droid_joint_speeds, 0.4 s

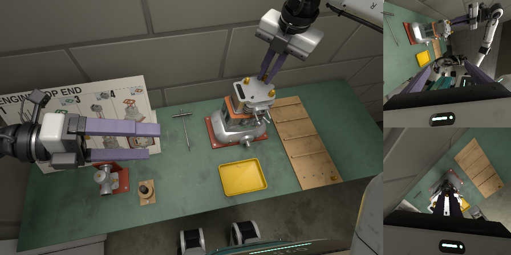R joints 120 18 -113 65 -59 91 89, 550 -132 271, 0 0 -100, -74 -67 0, 13. L joints 106 87 -97 112 -21 70 -162, 360 201 335, 0 -94 -34, 1 -34 94, 110. Torso joints 329. Base. Camera 204 136 708, 44 -7 -90, -14 -99 1

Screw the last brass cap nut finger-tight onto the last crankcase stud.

[0.00, 0.00, 0.00, 0.00, 0.00, 0.01, 0.00, 0.75, 0.00, 0.00, 0.00, 0.00, 0.00, 0.00, 0.00, 0.14, 0.000, 0.000, 0.000, 0.000]
